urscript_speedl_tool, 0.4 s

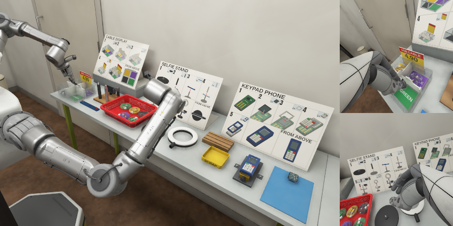R -5 467 874, -33 71 63, 88 0 47, 16, tips 16 35 134, 26 67 135, 7 67 135, -11 43 71. L -580 575 1299, 23 97 11, 44 0 -90, 0, tips 17 -41 134, 18 -58 136, 7 -49 67, -11 -46 60. Base. Camera 705, 3 52 85, 100 -5 0

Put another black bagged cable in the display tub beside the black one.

speedl(in_tool([0.001, -0.001, 0.000, 0.00, 0.00, 0.00]), a=5) # right
rq_move(217) # right
set_thumb([0.000, 0.000, 0.000]) # right
set_index([0.000, 0.000, 0.000]) # right
set_middle([0.000, 0.000, 0.000]) # right
set_ring([0.000, 0.000, 0.000]) # right
speedl(in_tool([-0.104, -0.166, 0.038, -0.03, -0.10, 0.09]), a=5) # left
rq_move(255) # left
set_thumb([0.000, 0.000, 0.000]) # left
set_index([0.000, 0.000, 0.000]) # left
set_middle([0.000, 0.000, 0.000]) # left
set_ring([0.000, 0.000, 0.000]) # left
set_base([0.000, 0.000, 0.000])
